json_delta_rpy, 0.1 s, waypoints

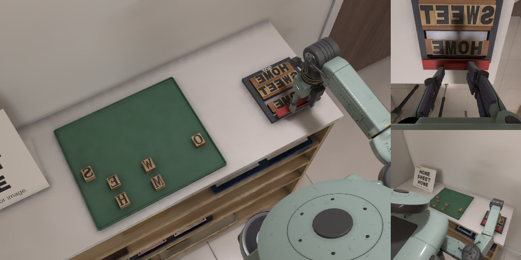R 494 -396 71, 0 0 -100, -16 -99 0, 49. Base. Camera 147 267 1226, 36 -27 -89, -61 -79 -1

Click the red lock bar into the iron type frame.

{"arm": {"position": {"x": 0.3, "y": 0.0, "z": -0.9}, "rotation": {"roll": 0.0, "pitch": 0.0, "yaw": 0.1}, "grip": 0.33}, "base": {"forward": -0.5, "left": -0.5, "turn_left": 0.0}}
